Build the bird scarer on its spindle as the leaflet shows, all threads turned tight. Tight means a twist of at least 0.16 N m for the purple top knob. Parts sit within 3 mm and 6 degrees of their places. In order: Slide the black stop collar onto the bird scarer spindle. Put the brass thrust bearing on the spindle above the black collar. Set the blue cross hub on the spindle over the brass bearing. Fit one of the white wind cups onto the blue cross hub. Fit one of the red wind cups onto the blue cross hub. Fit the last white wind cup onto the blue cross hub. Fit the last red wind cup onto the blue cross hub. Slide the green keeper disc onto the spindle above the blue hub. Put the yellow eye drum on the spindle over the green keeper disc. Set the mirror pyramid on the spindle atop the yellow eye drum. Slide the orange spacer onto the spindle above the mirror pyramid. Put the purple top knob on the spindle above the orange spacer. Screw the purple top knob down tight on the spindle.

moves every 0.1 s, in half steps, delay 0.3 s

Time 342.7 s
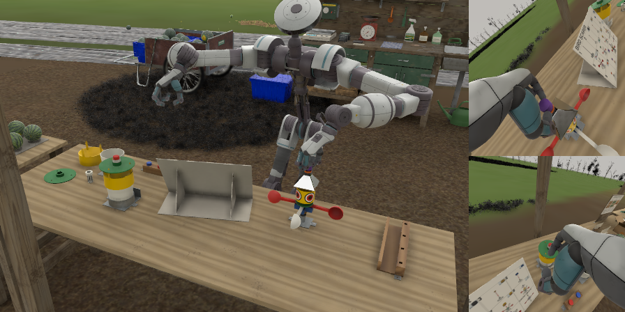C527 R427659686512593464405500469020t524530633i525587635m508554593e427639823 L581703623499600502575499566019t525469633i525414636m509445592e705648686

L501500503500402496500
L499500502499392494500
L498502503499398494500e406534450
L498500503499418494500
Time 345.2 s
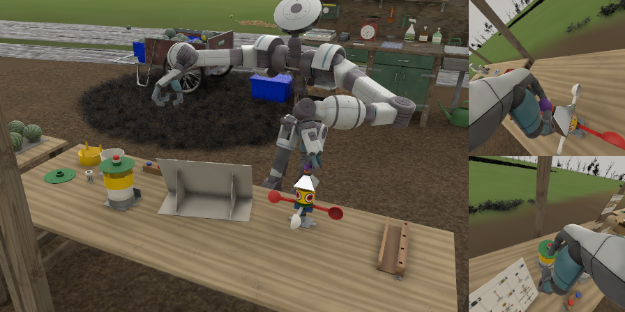C527 R427659686512593464405500469020t524530633i525587635m508554593e427638823 L581704624500600501467499594015t524467633i526419635m509446593e683659674

L499498497500600504500t500494498i501506498m500500496
L499498497500592504500i501507498m500500496
L499498497501584506500m500500496
L499498497501578506500m500500496
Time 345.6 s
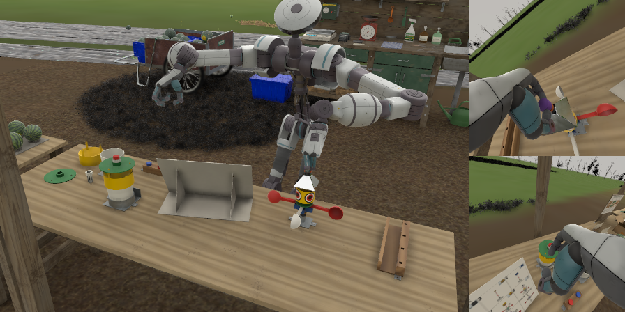C527 R427659686512593464405500469020t524530633i525587635m508554593e427639823 L581704623501600500532499595012t525466633i526420635m509446588e698652681

L498498496500576504500
L498498496501574503500m500500496
L497498498501572503500
L497498498502574501500e472508480
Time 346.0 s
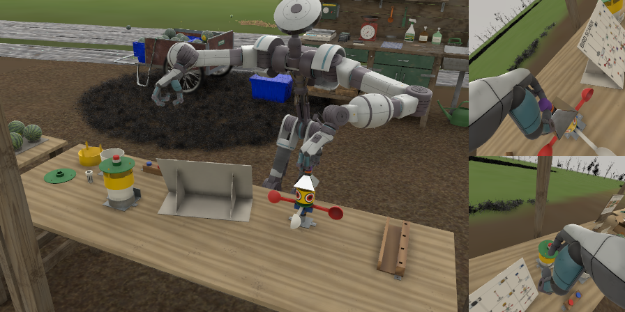C527 R427659686512593464405500469020t524530633i525587635m508554593e427639823 L581704623501600500579500561012t525465633i526420635m509446583e705649686

L497498498502580501500m500498498
L497496498502584501500
L497498501502594501500
L496498502502606501500
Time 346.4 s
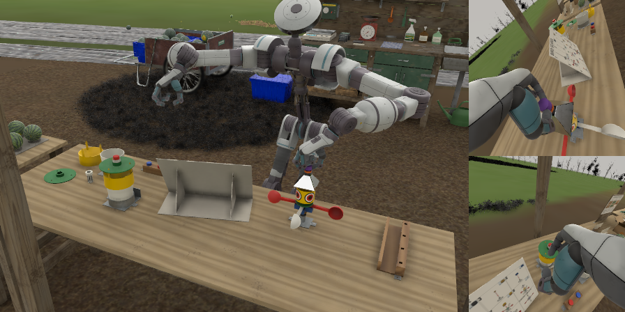C527 R427659686511593464405500469020t524530633i525587635m508554593e427638823 L580704623500600499599500514012t525465633i526420635m509446580e702651684

L496498502503614499500
L496498502501618498500
L496498502501606498500
L498498503501584498500
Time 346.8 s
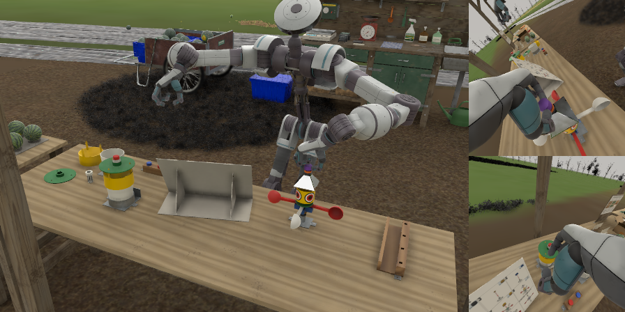C527 R427659686511593464405500469020t524530633i525587635m508554593e427638823 L580704623499600499585501448013t525465633i526420635m509444578e689656676

L499496502501554498500
L499496502500526496500
Le487492494
hold
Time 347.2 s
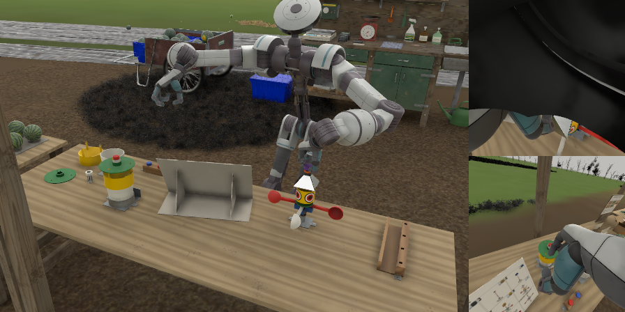C527 R427659686511593465405500469020t524530633i525587635m508554593e427638823 L579704624498600500534501406013t525465633i526420635m509444578e669661668

L500498500500500500500
hold
hold
Lt500498499i501504498
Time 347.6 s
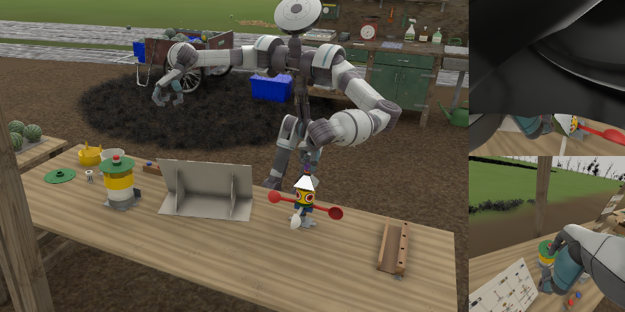C527 R427659686511593465405500469020t524530633i525587635m508554593e427638823 L579704624500600501528501404013t525465633i526420636m509444578e665660667

L499498502500496500500t501500500i500501500
L500498500500476500500t500501500i500499500
L500498500501452498500
L503500499501422498500t500501500i500499500
L504500498498400499500t500501500i500499500e603484539
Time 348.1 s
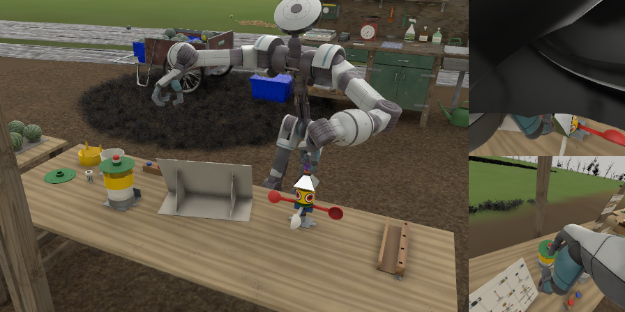C527 R427659686512593464405500469020t524530633i525587635m508554593e427638823 L579704624499600501531501405014t525466633i526419636m509444578e666660667

L507498497498386499500t500504500i499496500
L506498499499384502500
L504498500500394504500t501503499
L504498500498406503500t500500499m500501506
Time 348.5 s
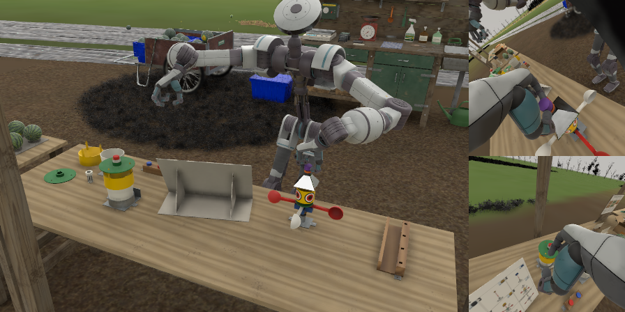C527 R427659685512593465405500469020t524530633i525587635m508554593e427639823 L579704623501600500578499437016t524468633i526417636m509444578e678659671

L503500499499414502500t500499500m500501507
L502502501499418502500m500500507e549468531
L502502501499422502500m500500507
L503498502499424502500t500499500m500500507
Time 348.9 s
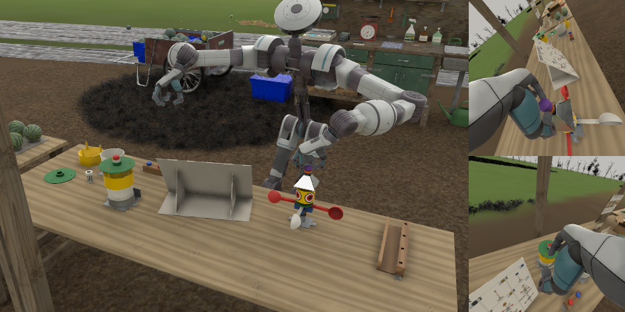C527 R427659686512593464405500469020t524530633i525587635m508554593e427639823 L580704623501600501600499504021t525471633i525415636m509445581e697654681

L503500502497426501500m500501506
L502500501497426501500i500500499
L502502501498422499500
L502502501499416497500
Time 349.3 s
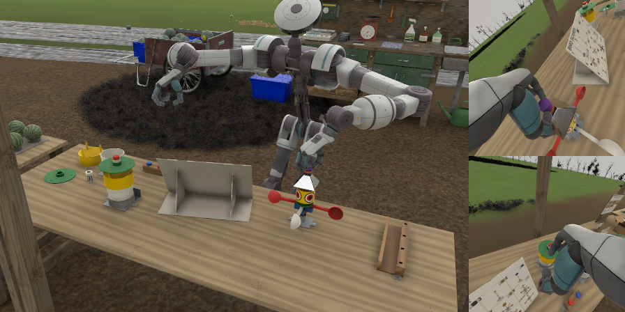C527 R427659686512593464405500469020t524530633i525587635m508554593e427638823 L581704623500600502583499556019t524470633i525414636m509445591e705649685

L501500503499410497500
L501500503499402497500
L501502503500392496500
L498502503499400494500
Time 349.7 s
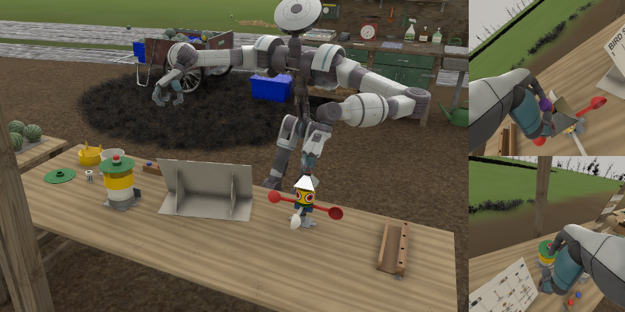C527 R427659686511593464405500469020t524530633i525587635m508554593e427639823 L581704623499600501540499592019t524469633i525415635m509446593e703651684

L498500503499420494500
L499500502499448494500
hold
hold
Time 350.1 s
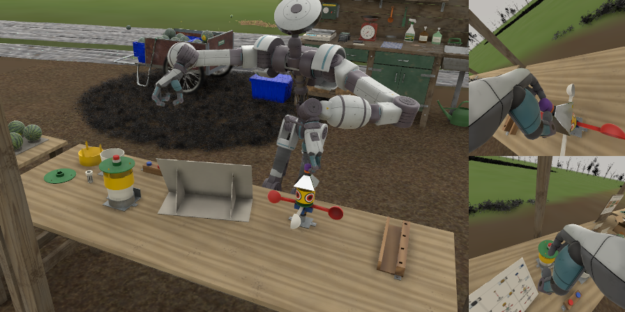C527 R427659686511593465405500469020t524530633i525587635m508554593e427638823 L581704624498600501472499596019t524469633i525415635m509446593e689659676

hold
hold
hold
Lt500498500i500502500
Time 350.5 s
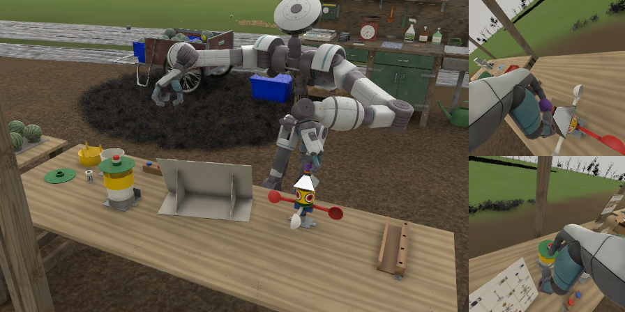C527 R427659686511593464405500469020t524530633i525587635m508554593e427638823 L581704624499600500457499590019t524469633i525415635m509446593e682662673

Lt500495500i501505500
L500500500500502500500
L500500500500506500500t500501500i501505500
L501500498500522500500i499500500e525484509
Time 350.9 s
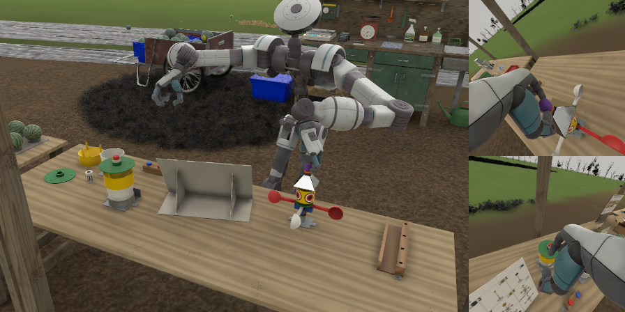C527 R427659686512593464405500469020t524530633i525587635m508554593e427639823 L581704624500600500457499590017t524468633i525416635m509446593e681662673

L501500498500544500500t500499499i500502499m500500499
L501500498501576503500t500495498i500504498m500501496
L501500498501600503500t500493498i501506498
L501498498500606504500m500500496
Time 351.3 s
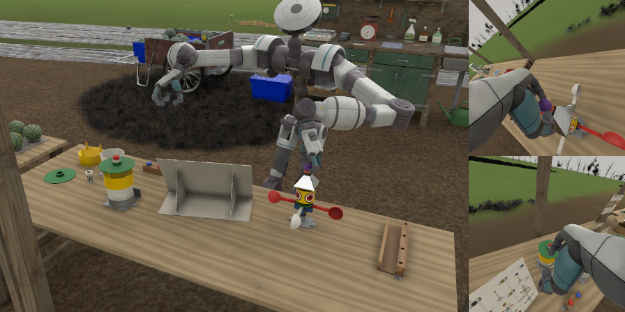C527 R427659686512593464405500469020t524530633i525587635m508554593e427638823 L581704624500600501467500594016t524468633i526419635m509446593e683661674

L499498497500600504500t500494498i501507498m500500496e569456541
L499498497501592506500m500500496
L499496497501584506500m500500496
L498498499501578506500t500494498m500500496
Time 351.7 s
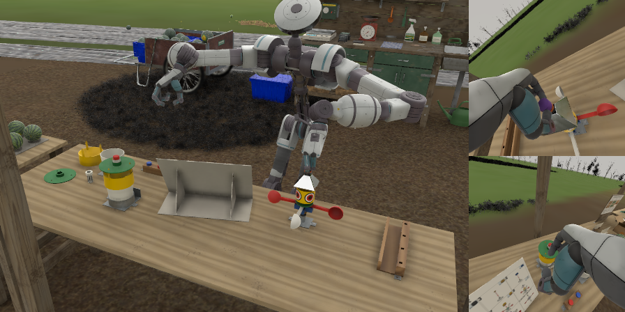C527 R427659686512593464405500469020t524530633i525587635m508554593e427638823 L581704623501600500532499595013t525466633i526419635m509446588e698655681

L498498499500574504500
L498498499500574504500m500500496
L498498499501574503500e484502488
L497498498502574504500
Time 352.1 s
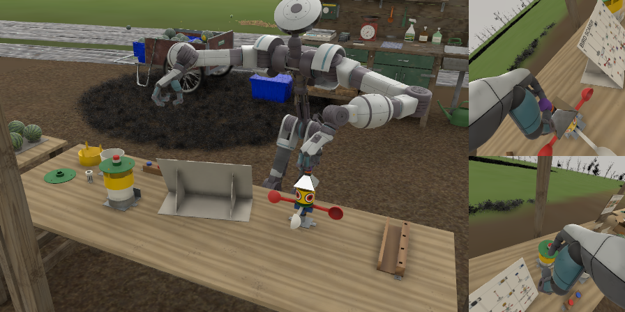C527 R427659686512593464405500469020t524530633i525587635m508554593e427638823 L581704623501600500579499561012t524466633i526420635m509446583e705650686

L497498498502580501500m500498499
L497498501502584501500e448522467
L497498501502592501500
L497498501502604501500e409524449
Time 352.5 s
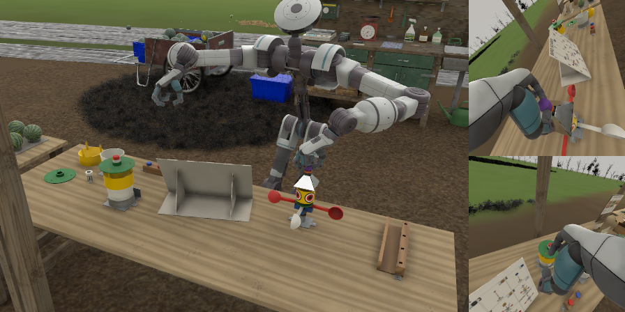C527 R427659686511593464405500469020t524530633i525587635m508554593e427638823 L580704623500600500599500514012t525465633i526420635m509446580e702651684

L496498502502614501500
L496498502500618500500
L498498503501606498500e391510455
L498498503501584498500
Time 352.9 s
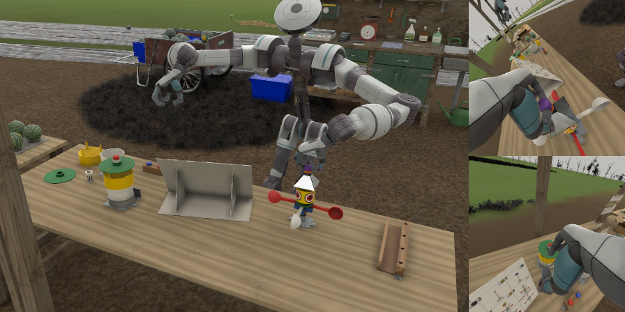C527 R427659686511593465405500469020t524530633i525587635m508554593e427638823 L580704623499600500585501448013t524465633i526419635m509444579e689656676

L499496502502554497500
L499496502500526496500
L499498502499508497500
hold
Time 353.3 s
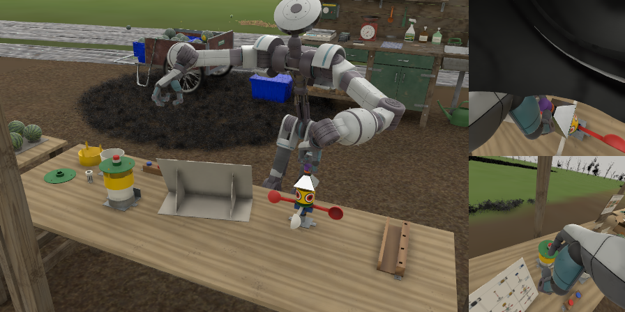C527 R427659686512593465405500469020t524530633i525587635m508554593e427638823 L579705624498600500535501406013t524465633i526419635m509444579e669658668

hold
hold
hold
L499496502
hold
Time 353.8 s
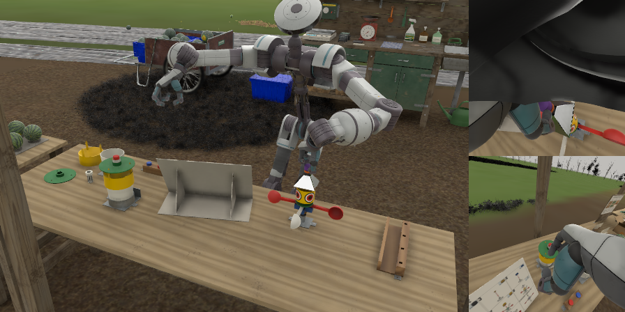C527 R427659686511593464405500469020t524530633i525587635m508554593e427638823 L579704624499600501528501404013t524465633i526420635m509444579e666659666

hold
Lt500496499i501505498
L501496503500494500500t500499499i500502499
L500496500500476500500t500501500i500499500
L500496500501454498500
L503498499501422498500t500501500i500499500e574490525
L504498498500398500500i500499500
L508498498500384500500t501503500i500497500
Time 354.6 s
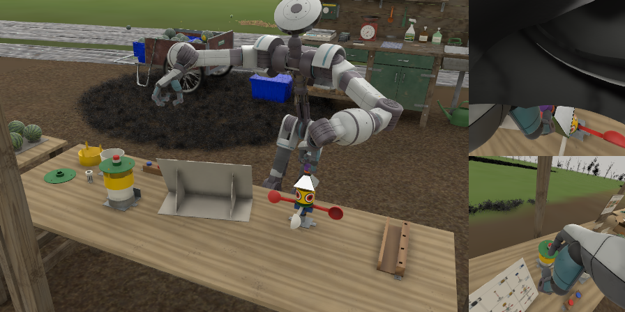C527 R427659686512593464405500469020t524530633i525587635m508554593e427638823 L579704624499600501535501406014t524466634i526419635m509444579e667659667

L507498500499384502500t501504500i500497500
L504500500499394502500t501503499e599468553
L503500499499406502500t500500499i500498499m500501506
L501498498498414503500i499499500m500502509
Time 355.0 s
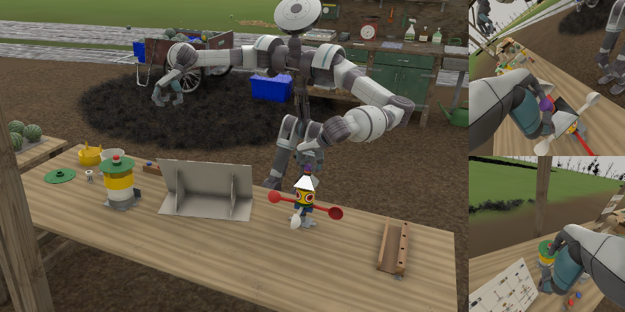C527 R427659686512593464405500469020t524530633i525587635m508554593e427638823 L579704623501600501584499446017t524468634i526417636m509444579e684656674

L502500501498420503500t499498500m500502509
L503500502499424502500m500500507
L503500502499426502500m500500505
L503502502498426499500
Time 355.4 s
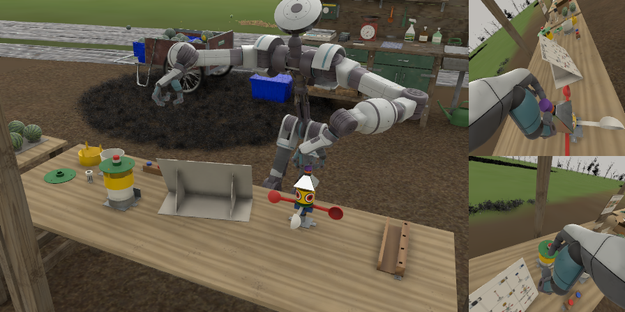C527 R427659686512593464405500469020t524530633i525587635m508554593e427638823 L580704623501600501599499512020t525470633i526415635m509445584e700651682

L502502501498426499500m500500502
L502502501498424499500
L501502503498418499500
L501500503499410497500
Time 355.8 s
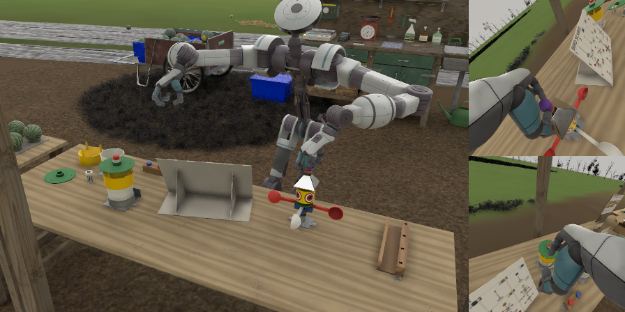C527 R427659686512593464405500469020t524530633i525587635m508554593e427638823 L581704623500600501579499561019t524469633i525414636m509446592e705648686

L501500503499402497500
L501500503500392496500e414534448
L498502503499398494500
L497500501499416494500
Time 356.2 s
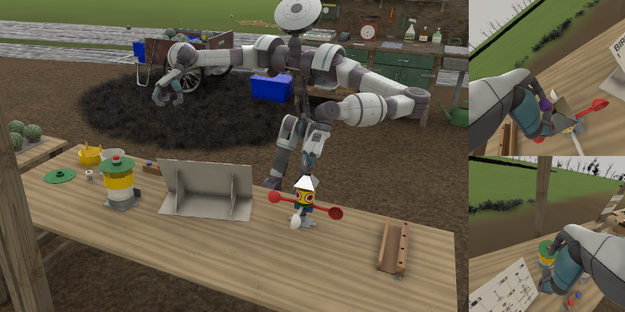C527 R427659686511593464405500469020t524530633i525587635m508554593e427638823 L581704624499600501534499594018t524469633i525414636m509446593e701651683

L499498502499446494500
L502498501499474494500
hold
hold
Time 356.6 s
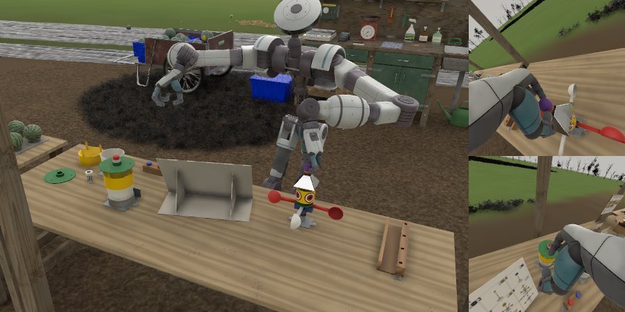C527 R427659686512593465405500469020t524530633i525587635m508554593e427639823 L581704624498600501467499594018t524469633i525414636m509446593e686658674

hold
L500502500
hold
L500504500
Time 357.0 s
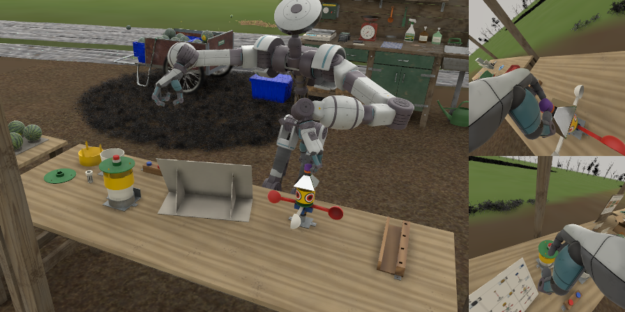C527 R427659686511593464405500469020t524530633i525587635m508554593e427638823 L581704624500600500456500590018t524469633i525414636m509446593e681660673

hold
hold
hold
L501500498502502501500t500499500i500502500
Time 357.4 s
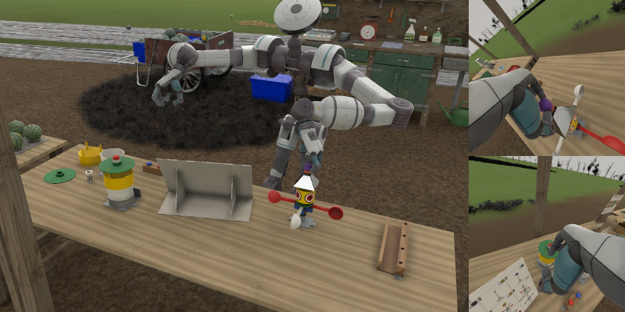C527 R427659686512593464405500469020t524530633i525587635m508554593e427639823 L581704624500600500456500590018t524469633i525414636m509446593e681660673

Lt500495500i501505500
L500500500500502500500i501505500
L500500500500506500500t500501500i501505500
L501500498500522500500i500505500
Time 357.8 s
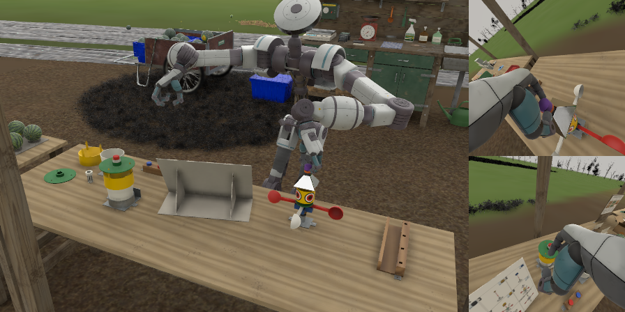C527 R427659686512593464405500469020t524530633i525587635m508554593e427639823 L581704624500600501457499590018t524469633i525415636m509446593e681660673

L501500498499544502500t500500499i500502499e547478520
L499500497501576503500t501495498i501503497m500500497
L501500498501600503500t501492498i501505497m500501496
L501498498500606504500
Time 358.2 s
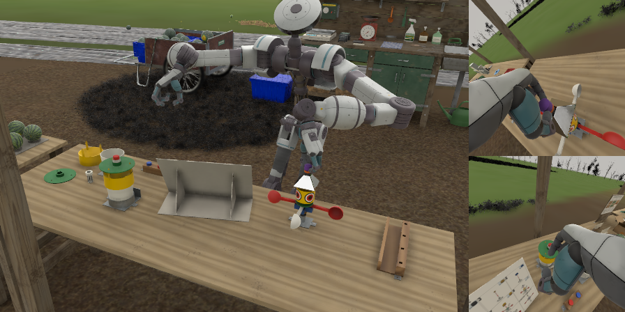C527 R427659686512593464405500469020t524530633i525587635m508554593e427639823 L581704624500600501466499594015t524469633i526421636m509446593e683659674

L499498497500600504500t500494498i501506498m500500496
L497498498500592504500m500500496
L497498498500584504500i501507497m500500496e533478523
L498498499501578506500m500500496
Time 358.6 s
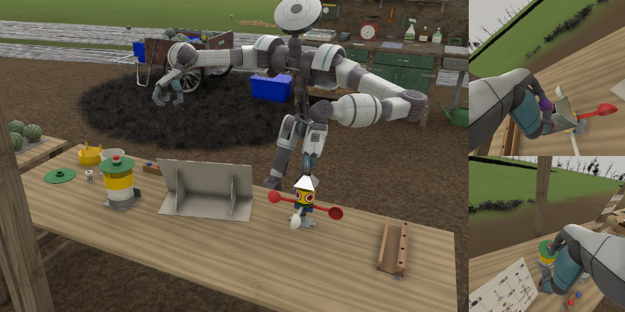C527 R427659686512593464405500469020t524530633i525587635m508554593e427639823 L581705623501600501532499595012t525466633i526420635m509447589e698653681

L498498499501574506500
L498498499502574504500m500500496
L496498500501574503500
L497498501501574503500
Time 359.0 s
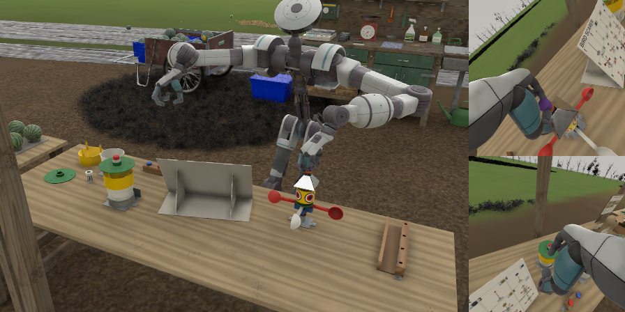C527 R427659686511593464405500469020t524530633i525587635m508554593e427638823 L581705623501600500579499561012t524465633i526420635m509446584e705649686

L497498501501578503500m500499498e461516473
L497498501502584501500
L496498502502594501500
L496498502500606500500i501508497m500499499
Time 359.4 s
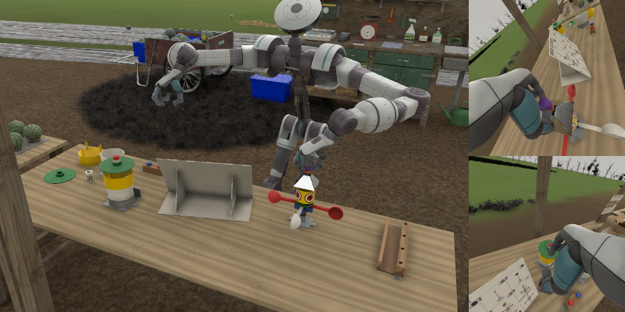C527 R427659686511593464405500469020t524530633i525587635m508554593e427638823 L580705623500600500599500513011t524465632i526419635m509446580e702651684

L498498503500614500500
L497498505501616498500
L497498505501604498500
L500498504499584497500e414502467
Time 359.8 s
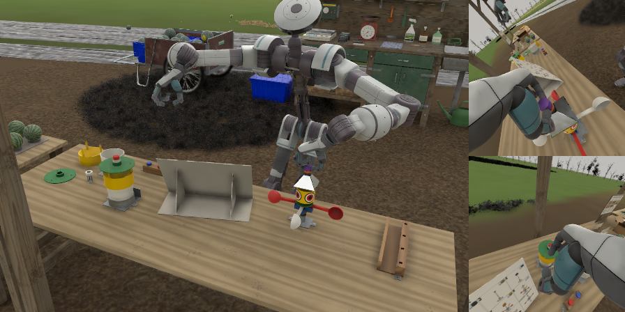C527 R427659686511593465405500469020t524530633i525587635m508554593e427638823 L580705623498600500585501447012t524465632i526419635m509445579e689657676

L501496503499554497500
L501498503500526496500
hold
L502498501499500497500
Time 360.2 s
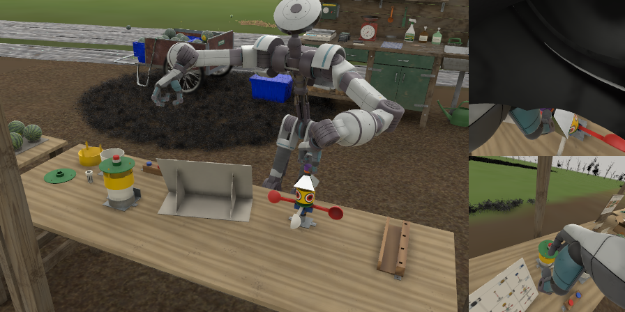C527 R427659685512593465405500469020t524530633i525587635m508554593e427638823 L579705624498600501533501406012t524465633i526420635m509445578e669661668

hold
Lt500498499i501504498
L502498501500498500500t501500500i500501500
L502498501500486500500t500501500i500499500
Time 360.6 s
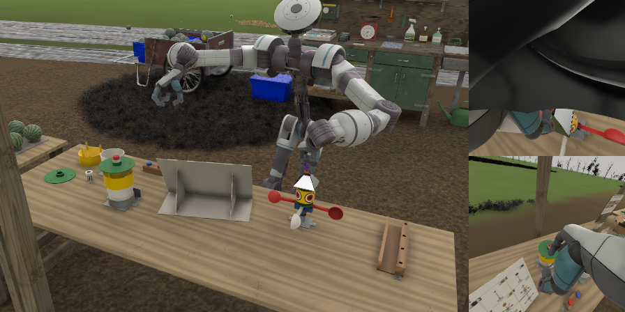C527 R427659686511593464405500469020t524530633i525587635m508554593e427638823 L579705624499600501528501404012t524465633i526420635m509445578e665660667

L502498501500466500500
L501498498498438499500t500501500i500499500
L504500498498408499500t501501500i500499500e590490533
L504500498500388500500t501504500i500496500
L507498497499382502500t501504500
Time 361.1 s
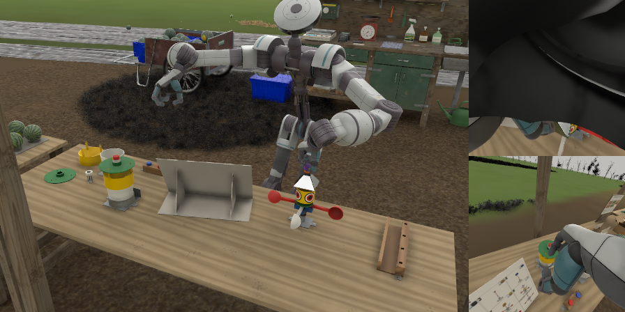C527 R427659686512593464405500469020t524530633i525587635m508554593e427638823 L579705624500600501538501407014t524466633i526419636m509445578e668660667

L506498499499388502500t500504499i499497499e609470555
L503498499500400504500t500500499m500501505
L501498498500410504500t500498500m500500507
L503502499499416502500m500500507
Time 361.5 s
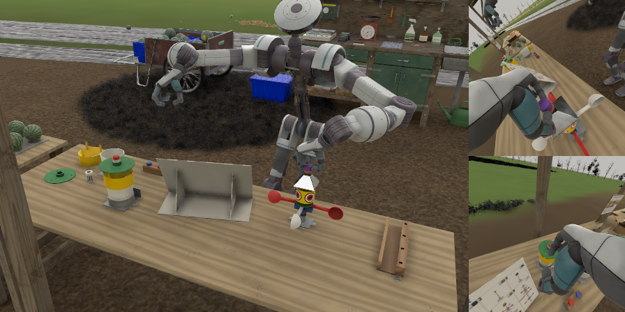C527 R427659686512593464405500469020t524530633i525587635m508554593e427638823 L580705623502600501589499455019t525470633i526415636m509445578e687658675

L502500501499422502500m500500508
L502498501499426502500i500501500m500500507
L502498501497426501500m500500506
L503500502497424501500
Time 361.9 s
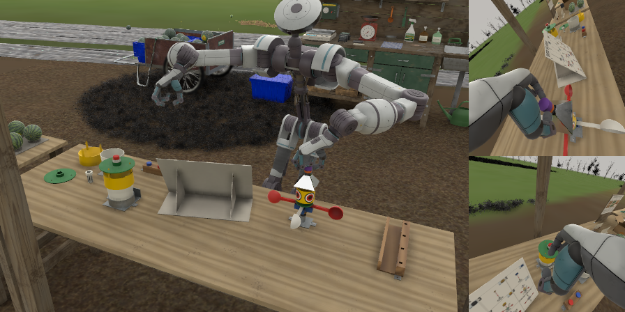C527 R427659686512593464405500469020t524530633i525587635m508554593e427638823 L580705623501600501598499519020t524469633i525414635m509445585e701652683

L501502503497424501500
L501500503498420499500
L501500503499414497500
L499500502499408497500
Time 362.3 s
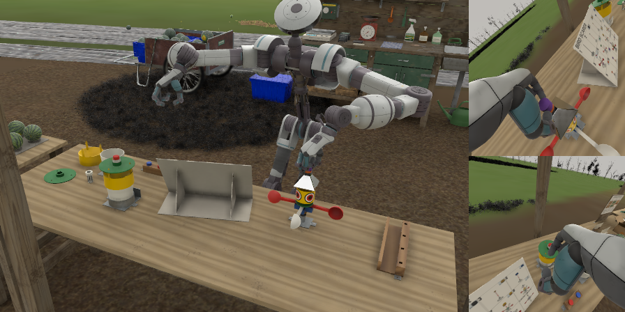C527 R427659686512593464405500469020t524530633i525587635m508554593e427638823 L581704623500600501575499566018t525469633i525415635m509445592e705650686

L499502502499398497500e426534456
L499500502498392496500
L498498503499406494500
L496498502499430494500
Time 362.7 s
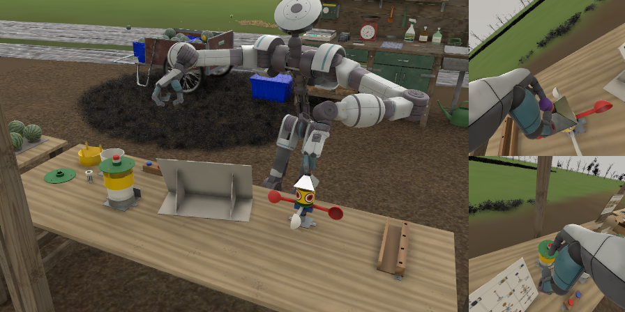C527 R427659686511593464405500469020t524530633i525587635m508554593e427638823 L581705623499600502525499597018t525469633i525415635m509445593e699654682

L499500502499460494500
hold
hold
hold
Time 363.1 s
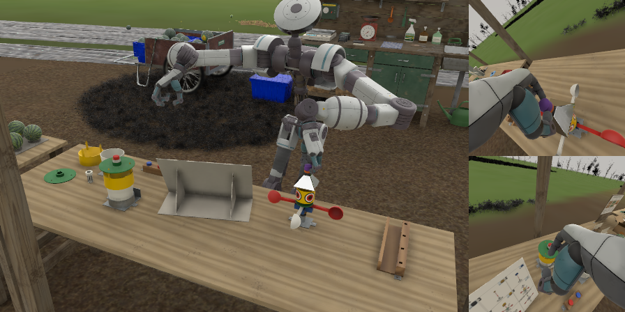C527 R427659686511593465405500469020t524530633i525587635m508554593e427638823 L581704624498600501462499592019t525469633i525415635m509445593e684661674

Lt499499500i500501500
L498502499500502500500t500496500i501505500
hold
L500500500500506500500t500498500i500505500
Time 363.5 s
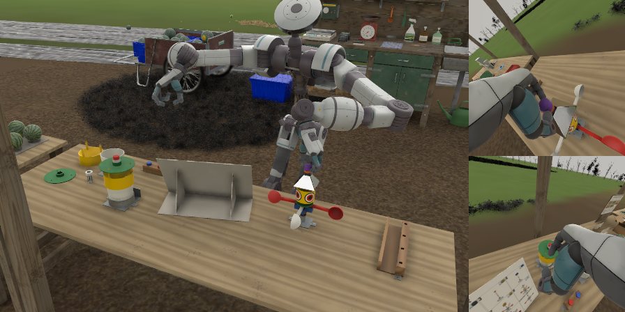C527 R427659686511593464405500469020t524530633i525587635m508554593e427638823 L581704624500600500456500590019t525469633i525415635m509445593e681662673

L501498498500524500500t500502500i500505500e525484509
L501500498502546501500t500497499i500504499m500500499
L502500497501576503500t501491497i502508496m500501496
L501500498501600503500t501486495i502511494
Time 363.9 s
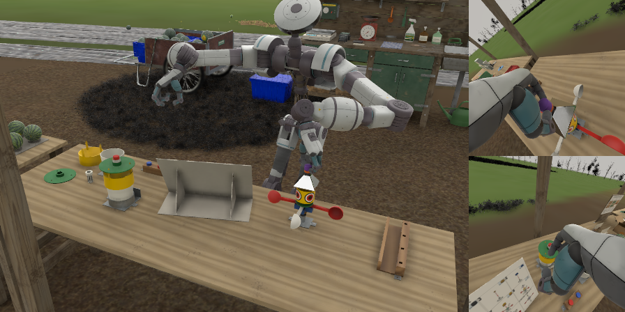C527 R427659686512593464405500469020t524530633i525587635m508554593e427638823 L581705624500600500458500591014t524467633i526419635m509445593e681662673

L501498498500606504500m500500496
L499498497500600504500t501487495i502513495m500500496e571454541
L499498497500590504500m500500496
L499496497501582506500m500500496
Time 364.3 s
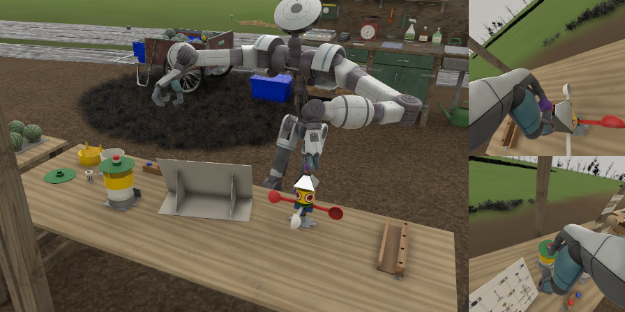C527 R427659686512593464405500469020t524530633i525587635m508554593e427638823 L581705623501600501505499600012t524465633i526421634m509446590e694657679

L499496497501578506500m500500496
L498496499501576506500
L498498499501574503500m500500496
L498498499501574503500e484502488
